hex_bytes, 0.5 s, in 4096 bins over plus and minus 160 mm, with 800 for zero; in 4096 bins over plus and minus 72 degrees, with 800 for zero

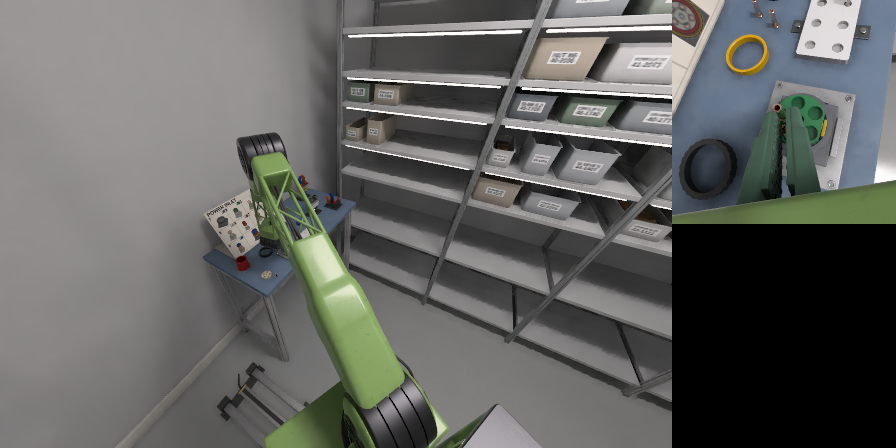R -281 860 955, 5 70 72, 100 0 -7, 7. Base. Camera 939, 0 61 79, 100 0 0

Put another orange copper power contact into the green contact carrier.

8777FF784800802800E43800800800
